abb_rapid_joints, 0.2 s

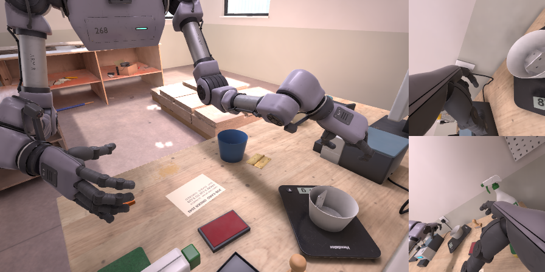R joints 3 13 116 67 -61 34, 502 -123 1112, 0 95 -31, 100 0 -1, 96, tips 15 -34 109, 28 127 110, 5 128 111, -18 127 108, -44 120 88. L joints 30 2 72 -37 -66 9, 635 404 1046, -5 53 -84, -96 -25 -11, 34, tips 15 -14 111, 24 -82 118, 5 -43 75, -11 -40 66, -27 -38 60. Torso joints 593. Base. Camera 882 -154 1370, -77 42 -49, 49 87 -2
T_ROB_R: MoveAbsJ [2.6,13.3,116.4,66.7,-61.1,33.6], vmax, fine, tool0;
T_ROB_R: g_MoveTo 96.0;
T_ROB_R: Set_thumb [15.5,-33.9,109.2];
T_ROB_R: Set_index [28.4,126.7,110.1];
T_ROB_R: Set_middle [5.0,127.5,110.8];
T_ROB_R: Set_ring [-18.3,126.7,107.7];
T_ROB_R: Set_little [-43.8,120.0,88.3];
T_ROB_L: MoveAbsJ [30.5,1.7,71.6,-37.3,-66.0,9.2], vmax, fine, tool0;
T_ROB_L: g_MoveTo 33.8;
T_ROB_L: Set_thumb [15.4,-13.9,111.3];
T_ROB_L: Set_index [23.9,-82.3,117.8];
T_ROB_L: Set_middle [5.0,-43.2,74.5];
T_ROB_L: Set_ring [-11.3,-40.1,65.9];
T_ROB_L: Set_little [-27.1,-37.9,59.6];
Set_torso [593.3];
Set_base [0.0,0.0,0.0];

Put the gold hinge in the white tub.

T_ROB_R: Set_thumb [15.3,-34.1,109.8];
T_ROB_R: Set_index [28.0,126.1,110.5];
T_ROB_R: Set_middle [5.0,127.1,111.0];
T_ROB_R: Set_ring [-18.0,126.7,107.7];
T_ROB_R: Set_little [-44.2,120.6,87.9];
T_ROB_L: MoveAbsJ [26.0,7.5,79.6,-34.5,-70.2,11.5], vmax, fine, tool0;
T_ROB_L: g_MoveTo 20.9;
T_ROB_L: Set_thumb [15.4,-23.9,108.1];
T_ROB_L: Set_index [22.9,-73.3,109.7];
T_ROB_L: Set_middle [5.0,-43.2,74.4];
T_ROB_L: Set_ring [-11.4,-40.1,66.0];
T_ROB_L: Set_little [-27.4,-37.8,59.7];
Set_base [-0.2,0.1,0.0];
